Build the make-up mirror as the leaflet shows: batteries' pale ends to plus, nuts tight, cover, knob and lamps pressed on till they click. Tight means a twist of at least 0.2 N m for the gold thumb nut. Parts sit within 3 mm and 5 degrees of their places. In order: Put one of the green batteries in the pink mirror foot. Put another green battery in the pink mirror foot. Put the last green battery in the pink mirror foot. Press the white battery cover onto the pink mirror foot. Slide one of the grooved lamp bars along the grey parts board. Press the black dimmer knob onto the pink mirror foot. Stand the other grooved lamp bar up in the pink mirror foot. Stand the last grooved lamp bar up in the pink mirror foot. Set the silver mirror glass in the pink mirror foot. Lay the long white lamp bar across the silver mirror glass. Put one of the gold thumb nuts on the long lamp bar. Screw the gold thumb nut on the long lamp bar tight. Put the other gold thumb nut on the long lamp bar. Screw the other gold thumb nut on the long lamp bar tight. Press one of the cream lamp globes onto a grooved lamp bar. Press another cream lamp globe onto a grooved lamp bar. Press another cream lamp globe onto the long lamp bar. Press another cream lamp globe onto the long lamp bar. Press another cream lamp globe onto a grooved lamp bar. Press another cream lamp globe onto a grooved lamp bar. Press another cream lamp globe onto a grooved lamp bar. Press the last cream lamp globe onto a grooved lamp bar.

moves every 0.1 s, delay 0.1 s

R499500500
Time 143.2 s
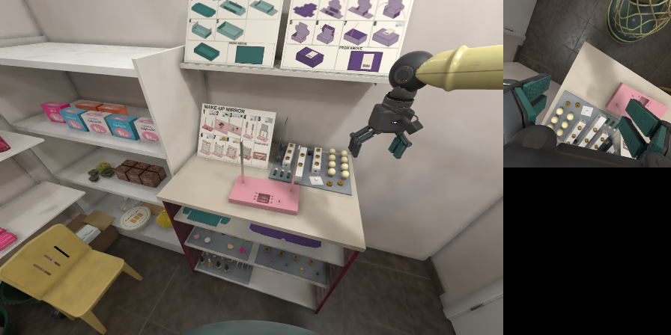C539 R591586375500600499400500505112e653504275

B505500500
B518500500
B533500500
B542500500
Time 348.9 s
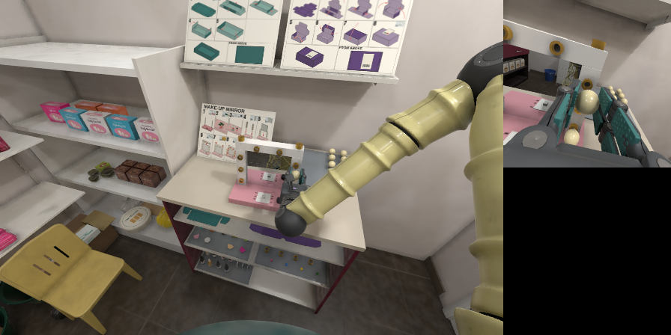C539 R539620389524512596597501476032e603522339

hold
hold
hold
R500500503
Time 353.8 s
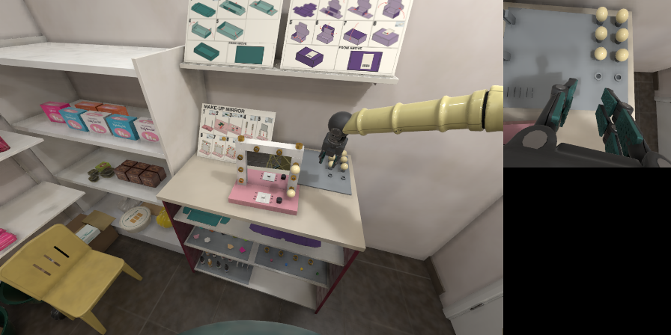C539 R585632430513594532586506449043e638529320

R525523538484502508500
R525520535485501507500
R524518533486501506500
R521515528488501505500
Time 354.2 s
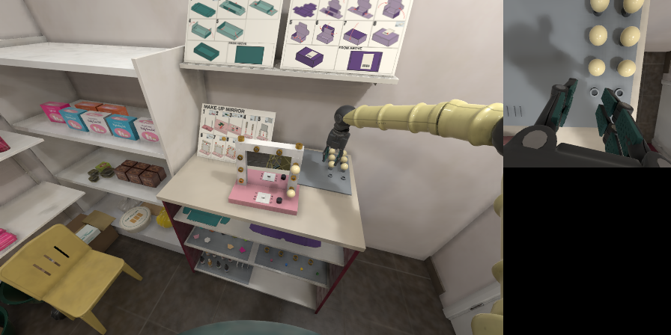C539 R595641445502599510584504446043e630547334

R516512522491501504500
R510506513495501502500
hold
hold
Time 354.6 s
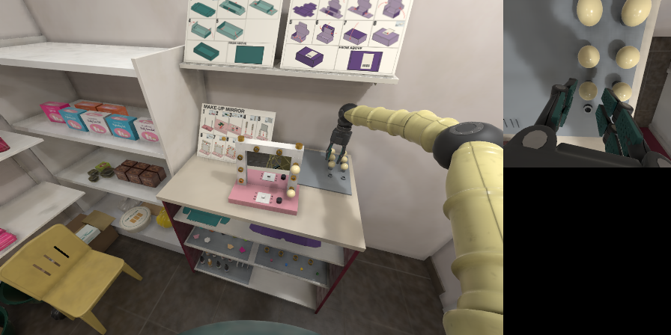C539 R603648456494600492583501445043e618561344

hold
R499510499
R499521498
R499525497
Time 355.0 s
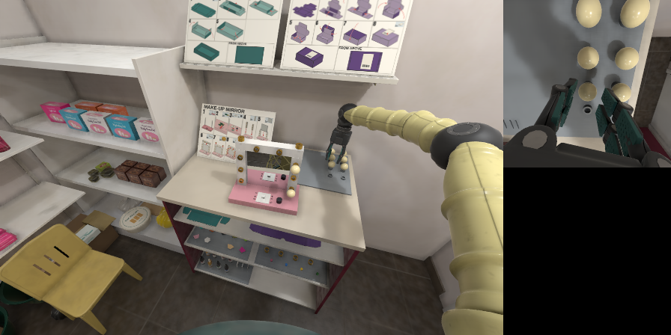C539 R603649457494600493583501444043e618562345

R499520498
R499512499
hold
R499499500
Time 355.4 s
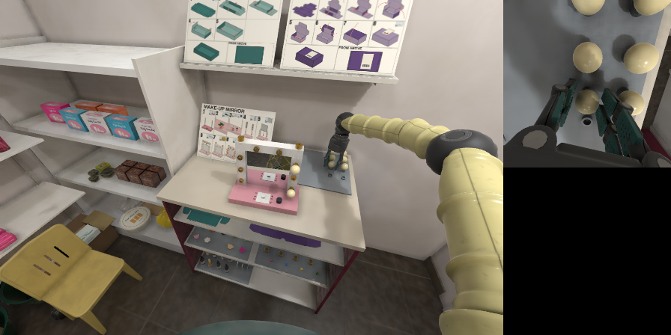C539 R603658456494600493583501444043e618566345

R499498499501500500460
R500499499501500500460
R500499500500500500462
hold
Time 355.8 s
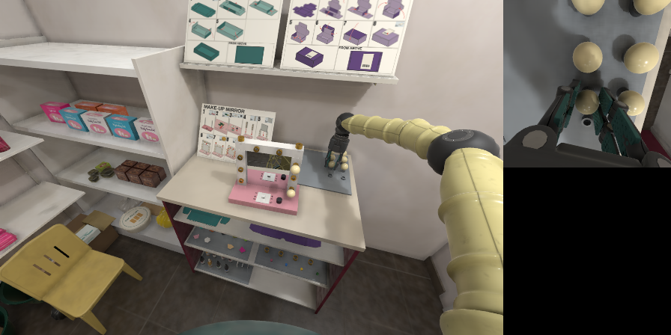C539 R603658456494600494583501444032e619565345

hold
hold
R499488500
R498476498501500499500
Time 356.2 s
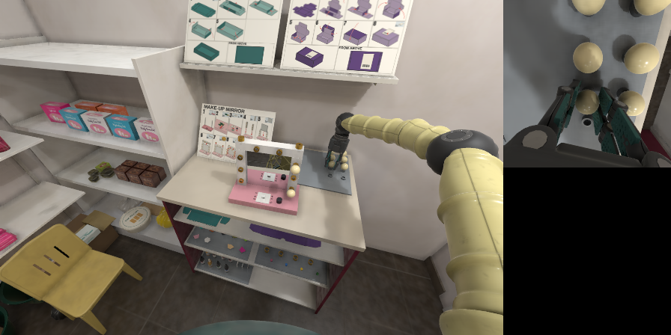C539 R603658456494600493583501444032e618566345

R492469489505499497500
R486468479510498495500
R481467472513498494500
R478466468515498493500
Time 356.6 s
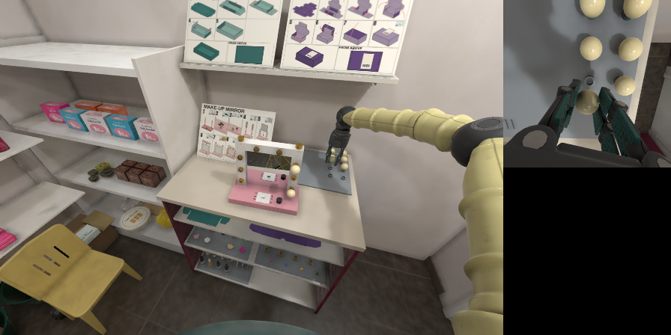C539 R600646451499600502584501446032e626553338

R476467465516498492500
R475467463516498493500
R475469462516498493500
R476471462516498492500
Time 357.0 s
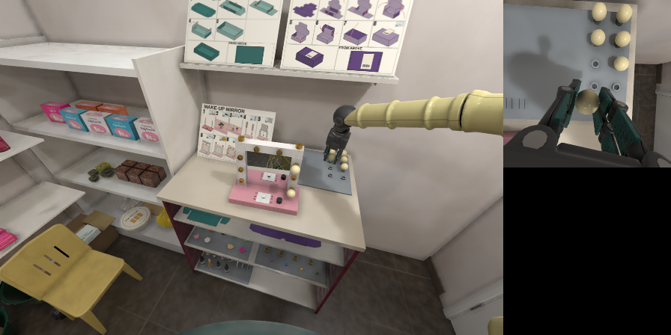C539 R590632436510596526586505449032e636532323

R475473462515498491500e506469474
R475474461515498491500
R474475461516498492500
R473477460517498492500
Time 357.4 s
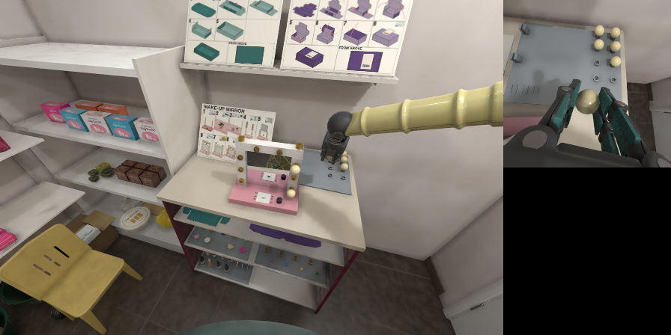C539 R580620419520585549588506453032e640518310

R470479461516497491500
R468481462516497491500
R465483464516498491500
R462486466517498492500
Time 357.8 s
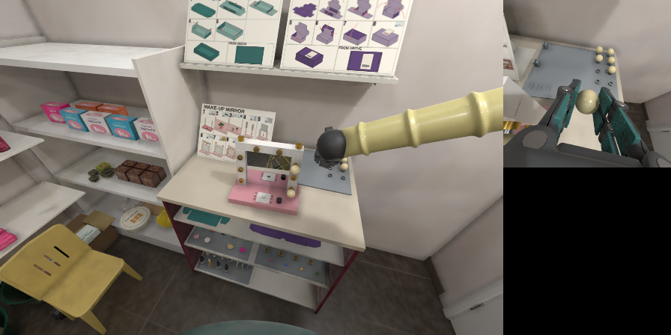C539 R569612404526569567591507458032e638510306

R458489472517497492500
R454492479516496491500
R452496489516496491500
R449499498516495491500
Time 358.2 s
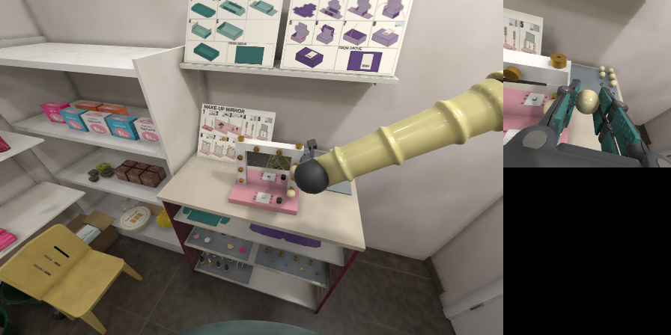C539 R552606389529547583593506464032e623505316

R449503507516495491500
R450506514517495492500e431513544
R460507518514495494500e444514533
R477505520508497496500
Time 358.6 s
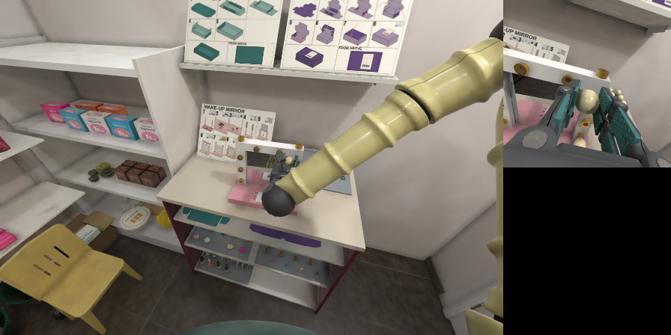C539 R529606390526518595596501473032e596508334

R491502515504499498500
hold
hold
hold
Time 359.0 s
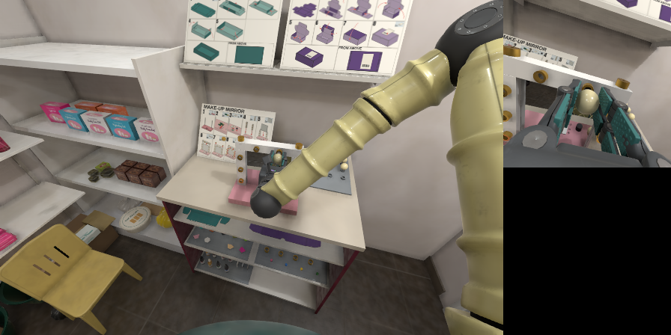C539 R522607396524509597597500476032e587511339

R500501503500500499500
R501501505
R502501507
R502500507
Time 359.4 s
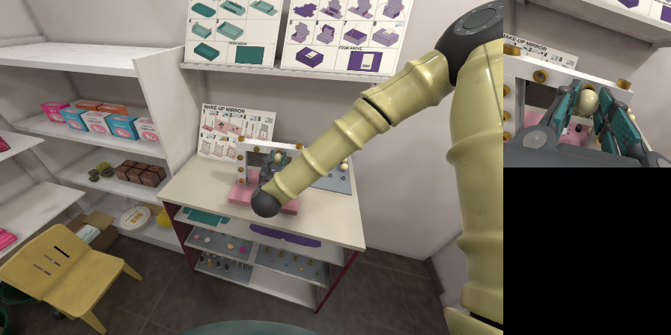C539 R522607397524509597597499476032e587511339

hold
hold
hold
hold
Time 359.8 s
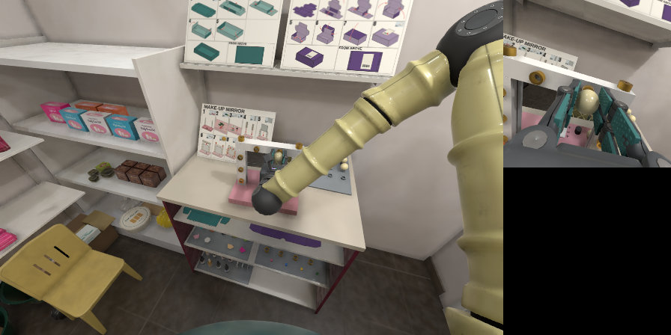C539 R523607399524509597597499476032e588511339

R502503509
R504504516
R503505514
R502505509
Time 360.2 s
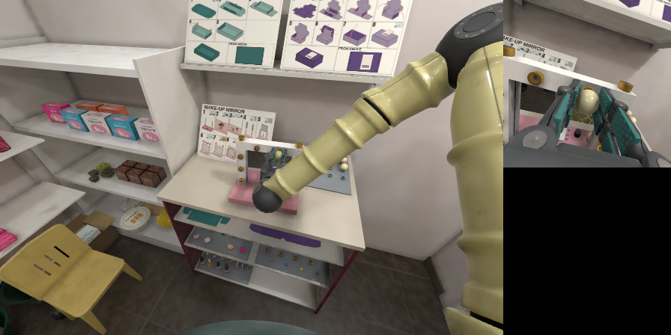C539 R524607401524508597597499476032e588512340

R499504500
R498502493e498496498
R498500495
hold
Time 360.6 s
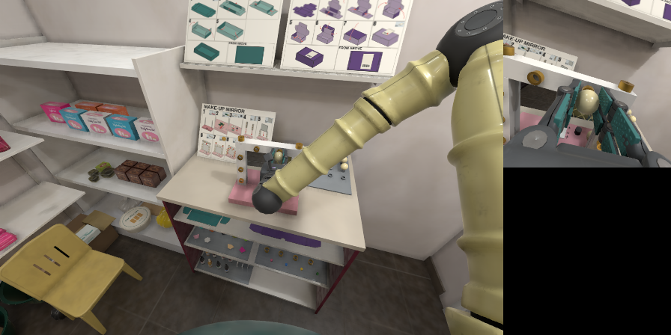C539 R523607400524509597597499476032e588511339

hold
hold
hold
hold
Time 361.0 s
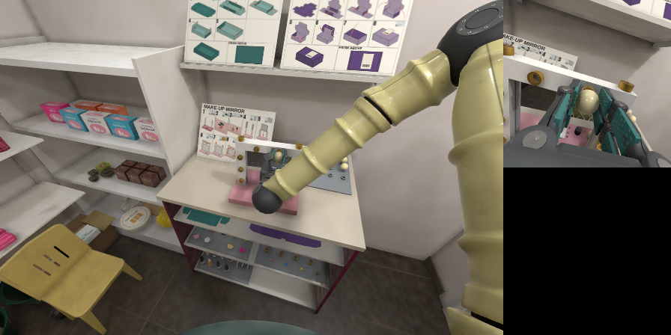C539 R523607400524509597597499476032e588511339

R499499498500500500511
hold
hold
R499500499
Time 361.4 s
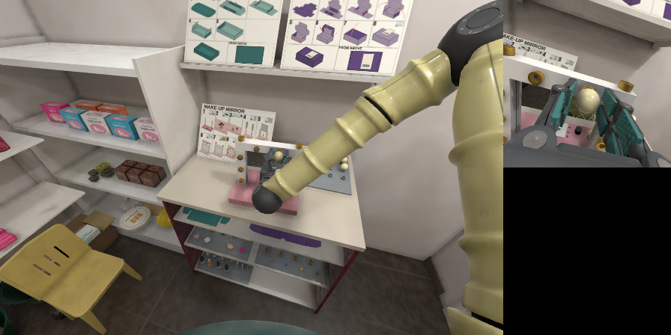C539 R523607399524510597597499476043e588511339

hold
R500500500
hold
hold
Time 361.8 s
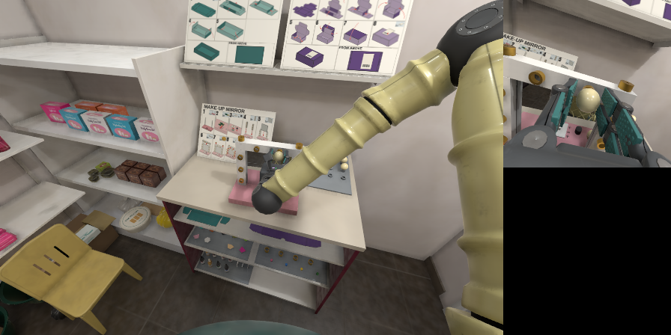C539 R523607399524509597597499476043e588511339

hold
hold
hold
hold
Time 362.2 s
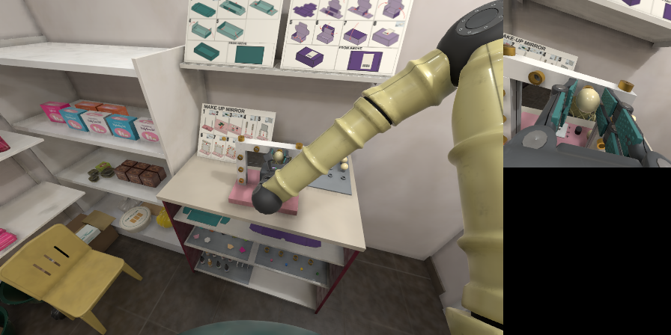C539 R523607399524509597597499476043e588511339

hold
hold
hold
hold
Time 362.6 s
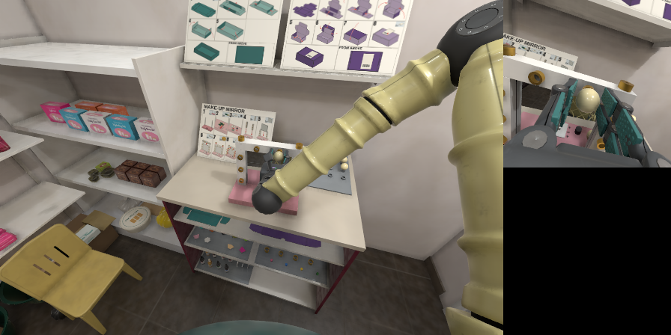C539 R523607399524509597597499476043e588511339

hold
hold
hold
hold
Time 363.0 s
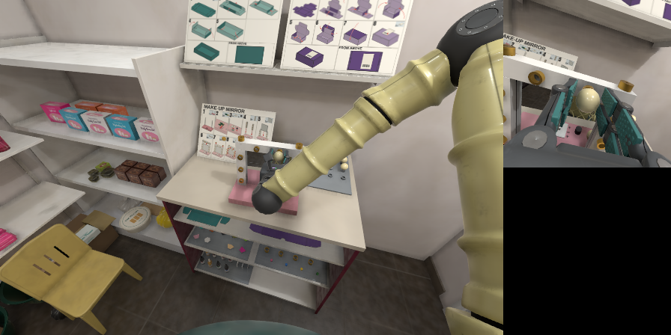C539 R523607399524509597597499476043e588511339

hold
hold
hold
hold
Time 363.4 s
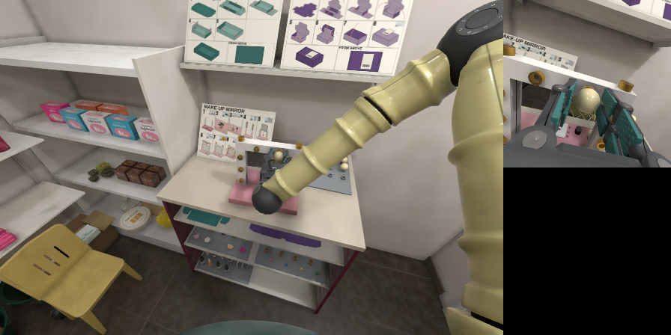C539 R523607399524509597597499476043e588511339

hold
hold
hold
hold
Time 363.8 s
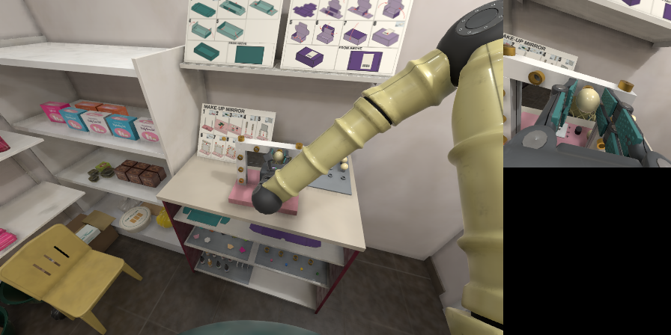C539 R523607399524509597597499476043e588511339

hold
hold
hold
hold
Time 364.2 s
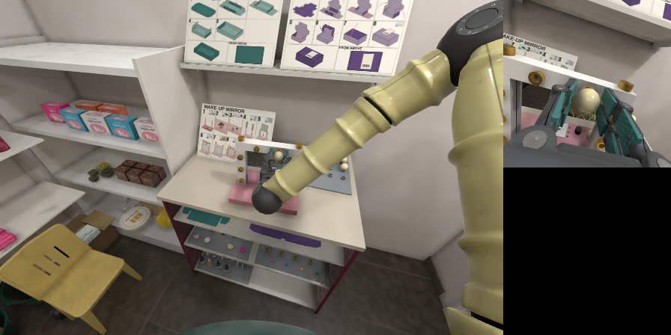C539 R523607399524509597597499476043e588511339

hold
R496500488
R496500475
R509497468495504501500
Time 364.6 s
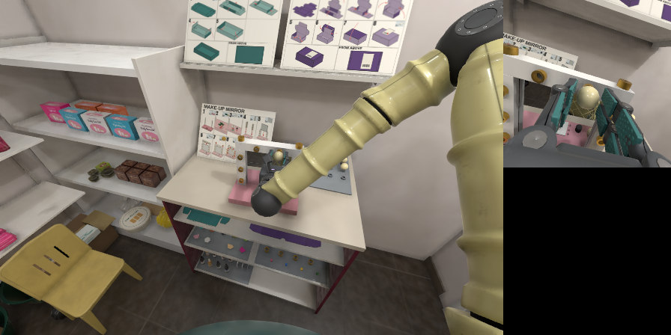C539 R522607396524510597597499476043e587511339

R526494469490508503500e528489483
R542493478487509505500e547485471
R551494491485509506500e561488463
R555498504483509507500e567494458
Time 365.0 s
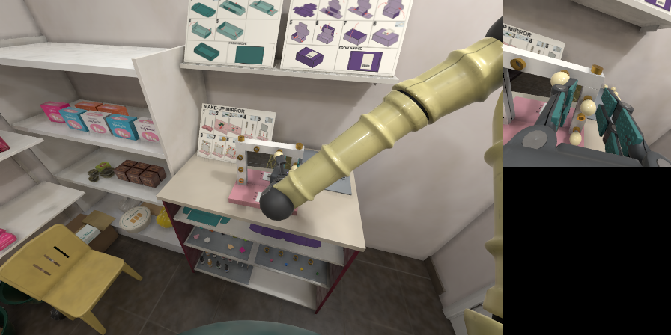C539 R535605385533525591594500466043e599507333

R555502514483507508500
R551507520484506509500
R548510525484505509500
R544514529484504509500
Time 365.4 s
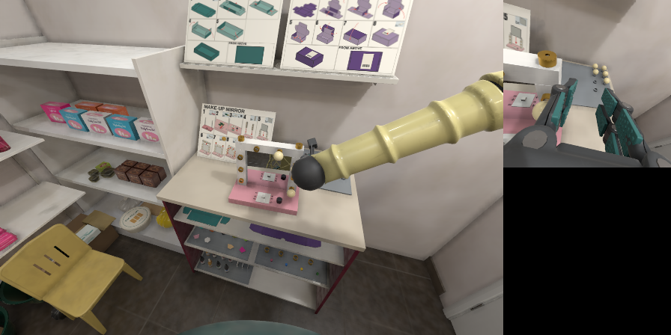C539 R558607391537551578590501456043e626508315

R541517530484504510500
R539520532484503510500
R537522533484502510500
R535524534483502510500
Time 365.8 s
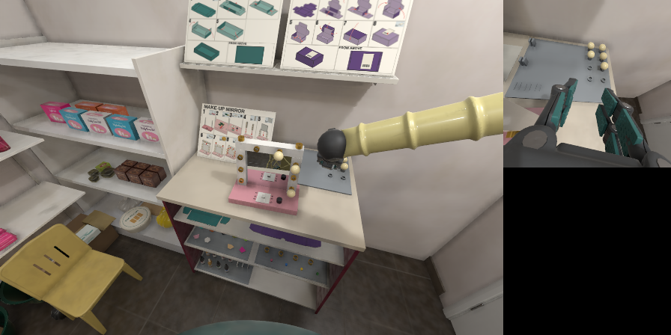C539 R576615405531573561587503451043e641515307

R534524535484502510500
R533524535484502510500
R533525535484502510500
R532525535484501510500
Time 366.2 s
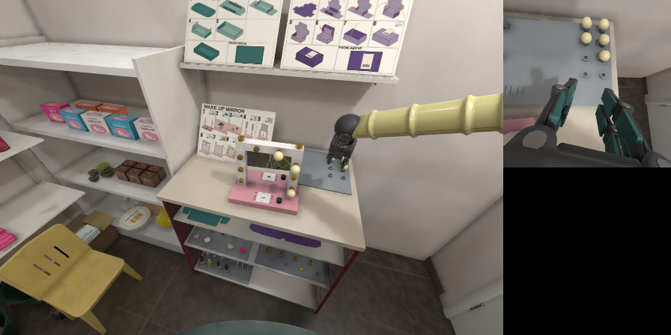C539 R589625419522588542585504448043e644523309

R532525535484501510500
R532525535485501509500e493538527
R531525535485501508500
R530523533486500508500
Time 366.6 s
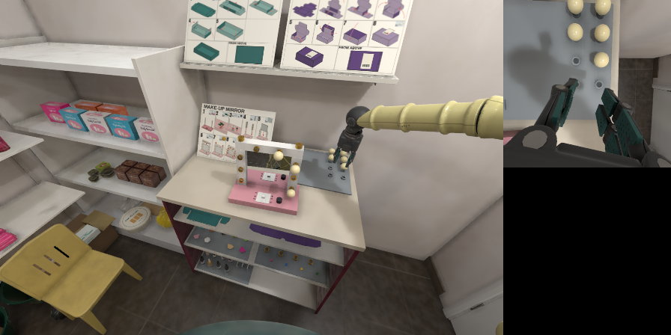C539 R605637437507599516584503445043e641537320

R527521532487500507500
R523517526489501506500
R518514520491501504500
R511508512495500502500
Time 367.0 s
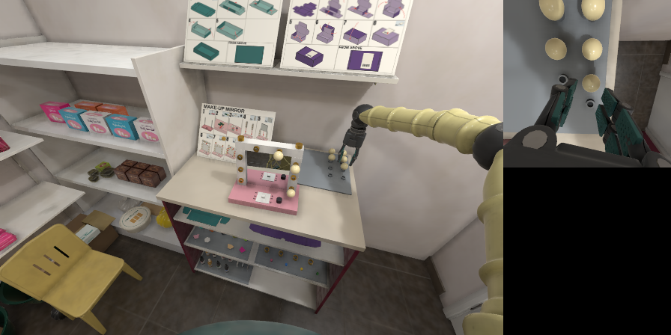C539 R616645449496600496583501444043e631554335

hold
hold
R499498499
hold
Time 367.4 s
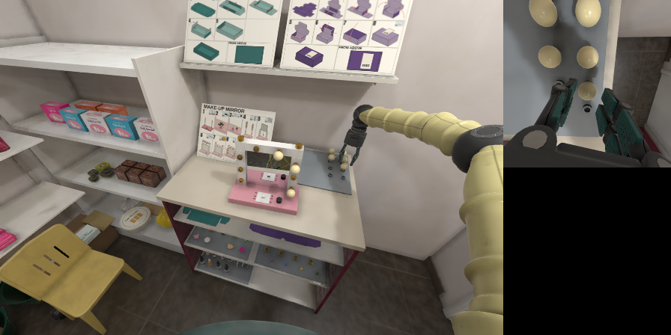C539 R618647452494600493583501445043e626560340

R500503500
R499512499
R499520498
R498523498
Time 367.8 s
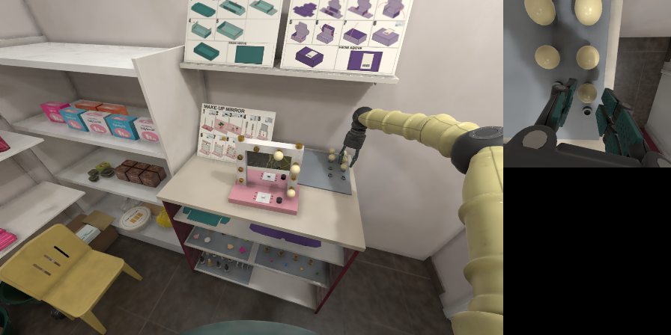C539 R618651452495600493583501444043e626561340

R498520499
R499511499
hold
hold
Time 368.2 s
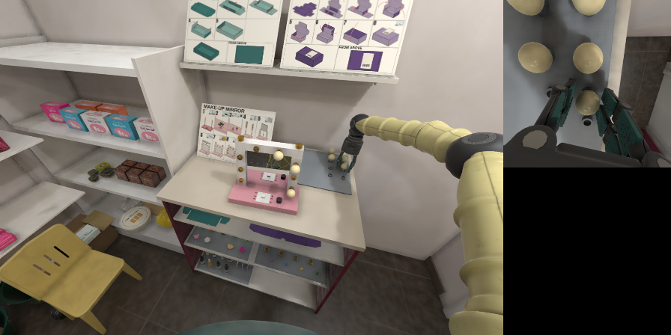C539 R618658451495600493583501444043e626565340

R499499499500500500460
R499500500500500500460
R500499500500500500460
R499499500500500500490
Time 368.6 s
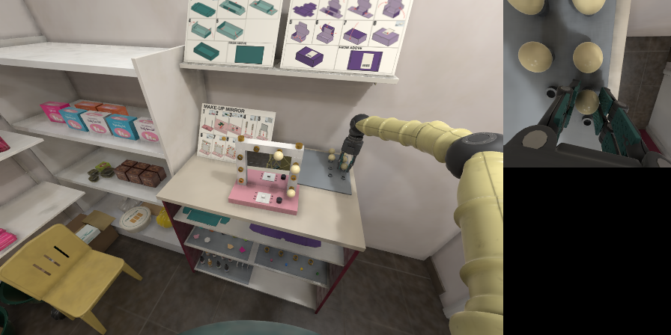C539 R618657451495600493583501444032e626565340

R499499500500500500490
R499499500500500500490
hold
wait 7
R499487500
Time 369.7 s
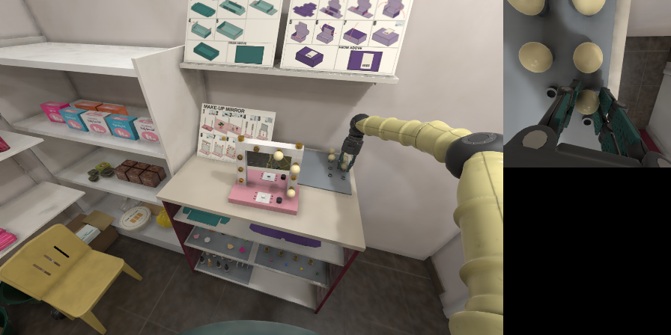C539 R618657451495600493583501444032e626565340

R497476498501500499500
R486473488504498497500
R474479476507496495500
R467482469510495493500
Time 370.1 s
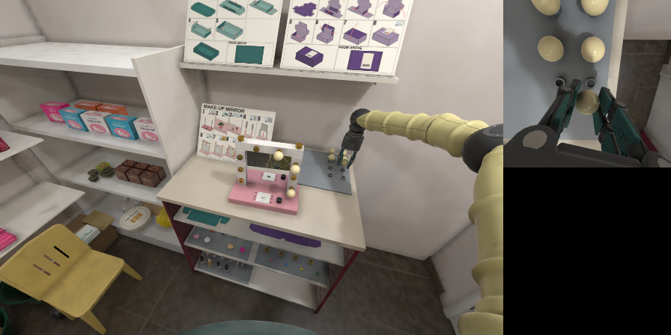C539 R614649448498600497584500446032e629558337

R463484465512495492500
R462486463513495492500
R462489462513495493500
R463491461513495493500
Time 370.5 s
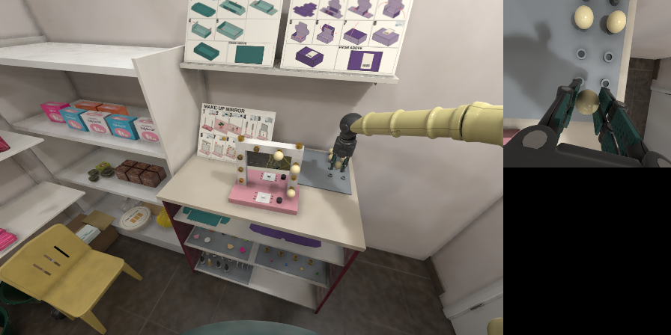C539 R598643432510598517588499453032e639540324

R463493461514496493500
R463494461515496493500e501477486
R463496460516496493500e500483490
R463496461516496493500e497488496
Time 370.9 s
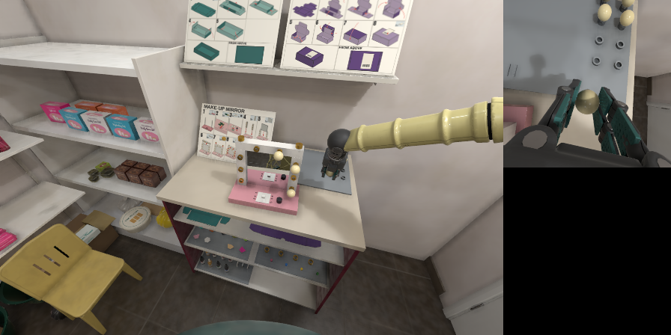C539 R582640415518590540591500458032e641528316

R462497462516497494500e495494502
R460496464517497494500
R459496465517497494500
R456493469517497495500
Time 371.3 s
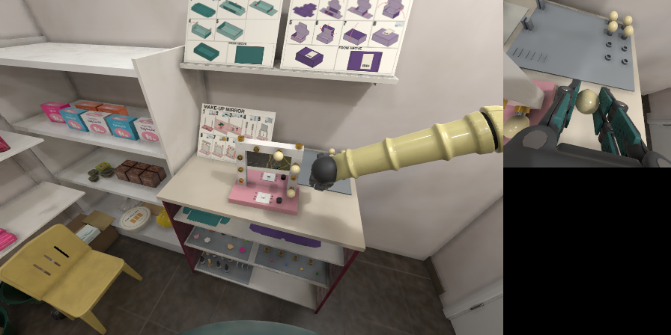C539 R568639400523577559593501462032e638525316

R453491473517498495500
R451488478516498495500
R450485483515498495500
R450481489514498495500
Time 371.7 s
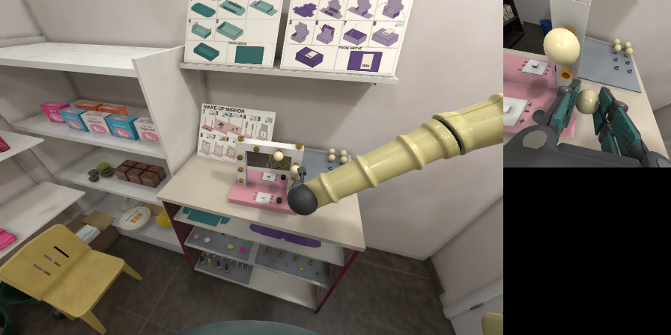C539 R546634386525556579594503467032e625525328

R449479495514499495500
R450476502513499495500e440494527
R451474507512499495500e442491521
R453472512512498495500e446490515
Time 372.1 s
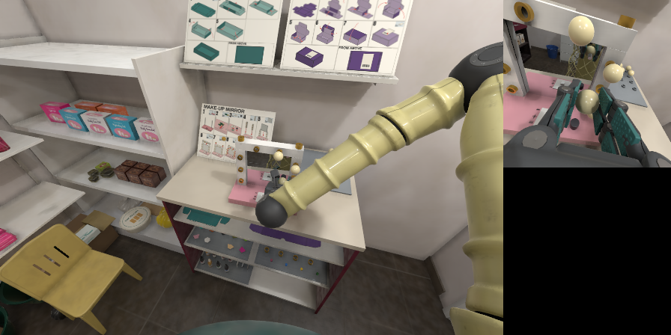C539 R524624385527537589595503470032e601524341

R455471517512498495500e449490511
R458471522513498495500e454490507
R463472527513497494500e458490504
R474479527510497495500e472491501
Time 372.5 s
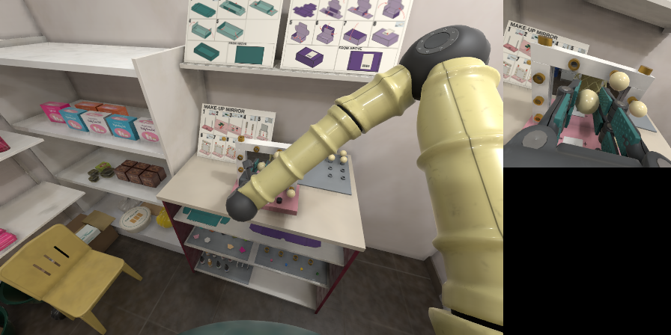C539 R505612393526518595596501473032e579519346

R488487523507498497500
R497495514
hold
hold
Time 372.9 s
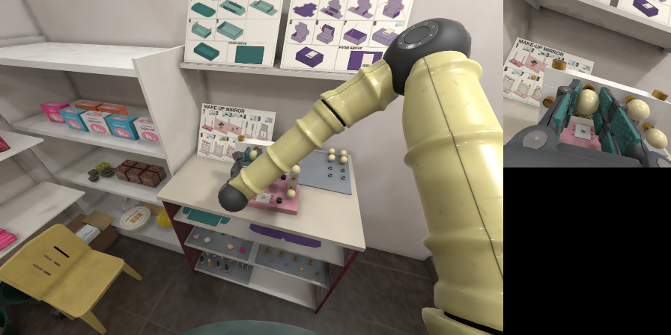C539 R500607401524509597597499476032e571517346

R500499500
hold
hold
R501501500
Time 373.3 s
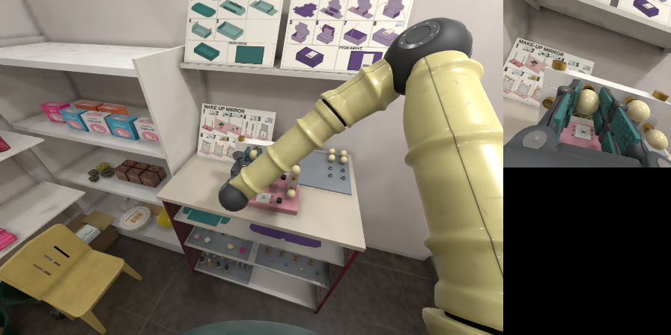C539 R500607401524509597597499476032e571517346

R501501500
hold
hold
R501500502
R501501504
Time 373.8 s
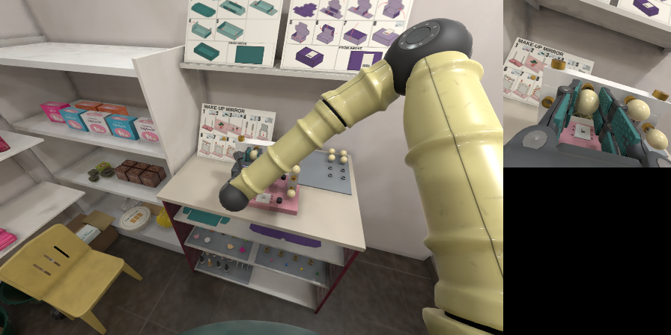C539 R501607401524509597597499476032e571517346

R501501506
R502500506
R501500504
hold
